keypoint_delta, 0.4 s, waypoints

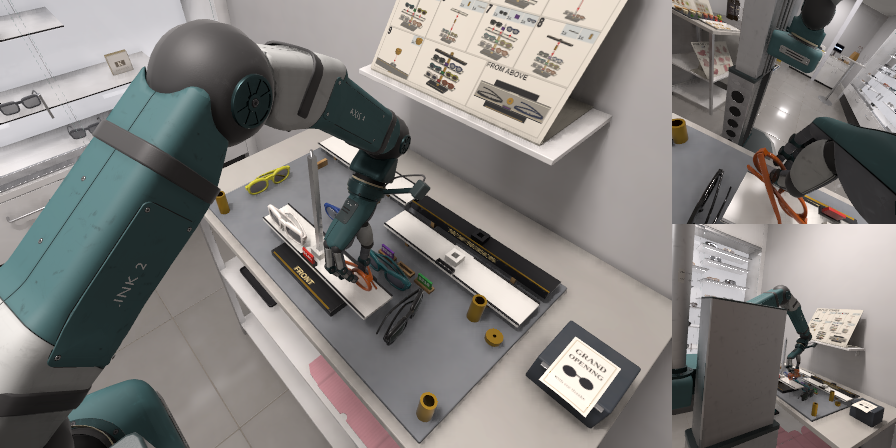R 17 555 425, 18 96 -20, -84 4 -54, 4, tips 16 38 123, 21 57 124, 4 57 124. Base. Camera 712, -2 71 70, 100 3 0

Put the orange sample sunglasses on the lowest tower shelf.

R498491516518468426521473445t500503499i500498499m500500500 B499500500
